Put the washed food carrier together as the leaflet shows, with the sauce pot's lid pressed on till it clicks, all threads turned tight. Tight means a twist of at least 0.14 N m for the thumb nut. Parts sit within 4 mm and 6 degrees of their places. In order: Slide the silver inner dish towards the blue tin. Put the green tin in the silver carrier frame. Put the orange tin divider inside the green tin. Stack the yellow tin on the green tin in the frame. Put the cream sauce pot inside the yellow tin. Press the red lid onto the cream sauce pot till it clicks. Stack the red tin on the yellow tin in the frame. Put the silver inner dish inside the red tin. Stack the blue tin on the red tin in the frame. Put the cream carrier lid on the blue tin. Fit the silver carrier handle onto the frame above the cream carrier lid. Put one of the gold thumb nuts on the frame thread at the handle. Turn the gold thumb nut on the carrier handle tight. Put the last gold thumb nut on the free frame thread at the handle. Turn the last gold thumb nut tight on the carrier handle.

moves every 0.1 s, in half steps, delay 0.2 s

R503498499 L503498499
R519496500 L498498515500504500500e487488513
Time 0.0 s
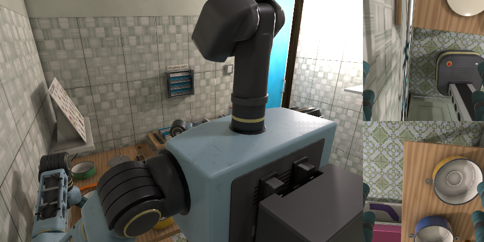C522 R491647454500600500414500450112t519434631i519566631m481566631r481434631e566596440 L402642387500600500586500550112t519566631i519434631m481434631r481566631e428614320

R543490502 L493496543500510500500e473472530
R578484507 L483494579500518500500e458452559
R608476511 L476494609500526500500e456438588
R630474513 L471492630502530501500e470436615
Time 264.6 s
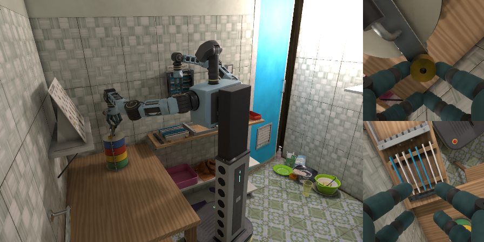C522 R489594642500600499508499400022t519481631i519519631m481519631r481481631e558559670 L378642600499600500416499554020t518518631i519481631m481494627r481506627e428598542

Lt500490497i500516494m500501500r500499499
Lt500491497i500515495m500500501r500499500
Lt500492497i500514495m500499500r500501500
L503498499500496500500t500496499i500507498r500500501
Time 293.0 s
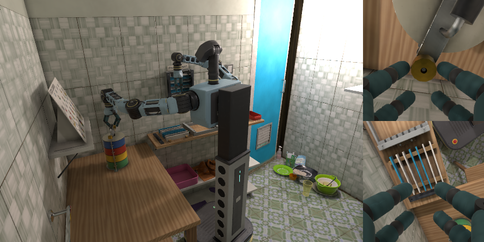C522 R489594642500600499508499400022t519481631i519519631m481519631r481481631e559558670 L372642600500600500429500429029t519522631i519477631m481481630r481519630e428598548

L498498487500424500500
Lm500499500
L504498498m500499500
hold
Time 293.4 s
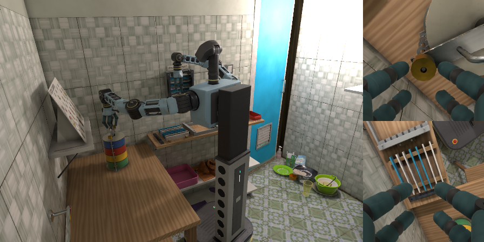C522 R489594642500600499508499400022t519481631i519519631m481519631r481481631e558558670 L371642598500600500473500404030t519523631i519477631m481478631r481522631e428598547

hold
Lt500496500i500504500m500504500r500495500
L504498500500502500500
L504498500500506500500t500496500m500504500
L505498503500518500500t500501500i500501500m500504500r500497500
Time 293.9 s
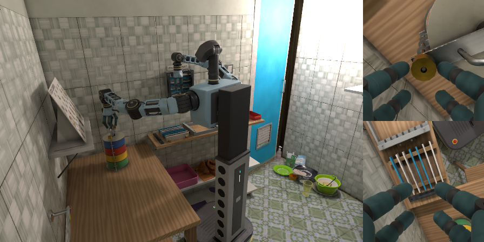C522 R489594642500600499508499400022t519481631i519519631m481519631r481481631e559558670 L371642598500600500474500403027t519521631i519478631m481479631r481521631e428599547

L508498507500556500500t500489496i500517494m500516494r500484494
L511498513500596500500t500477490i500533483m500532483r500468483
L516498516500626500500t500469483i500543471m500539472r500461471
L520496514502638501500t500473485i500540474m500527480r500473480
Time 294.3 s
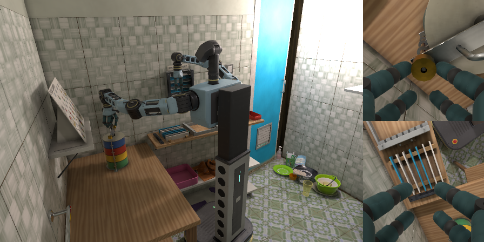C522 R489594642500600499508499400022t519481631i519519631m481519631r481481631e558558670 L372642599501600500452500412021t519518630i519482630m481494627r481506627e428598548

L523496512502644501500t500474487i500538477m500524484r500476483
L525496508500638500500t500476489i500536479m500522486r500478486e499498490
L520496505500602500500t500477490i500535481m500521487r500479487e500494493
L513496501500558500500i500534481r500480487
